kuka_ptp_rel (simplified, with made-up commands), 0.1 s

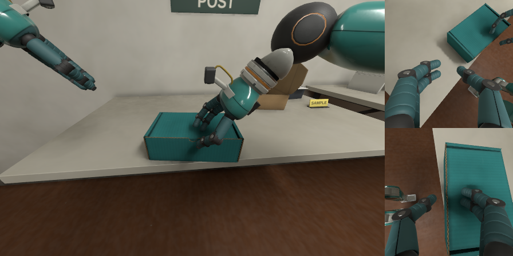R joints 61 48 -54 106 76 -59 62, 461 -22 894, 16 57 -80, 98 -3 17, 46, tips 0 -33 145, 12 31 147, -12 30 146. L joints 62 83 -48 115 92 -56 90, 493 236 1008, 40 -41 -82, -72 -69 -1, 30, tips 0 24 145, 12 -23 147, -12 -23 147. Torso joints 481. Base. Head 0 30. Camera 197 0 1060, 87 0 -50, 0 -100 0

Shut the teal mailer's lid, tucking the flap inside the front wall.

R: PTP_REL {A1 0.21, A2 0.06, A3 0.13, A4 0.17, A5 0.13, A6 -0.22, A7 0.20}
R: GRIP(38.6)
R: SET_thumb({thumb_x 0.0, thumb_y 1.9, thumb_z 0.0})
R: SET_index({index_x 0.0, index_y -2.7, index_z 0.0})
R: SET_middle({middle_x 0.0, middle_y -1.5, middle_z -0.5})
L: GRIP(22.4)
L: SET_thumb({thumb_x 0.0, thumb_y -2.5, thumb_z 0.0})
L: SET_index({index_x 0.0, index_y 2.5, index_z 0.0})
L: SET_middle({middle_x 0.0, middle_y 2.4, middle_z 0.0})
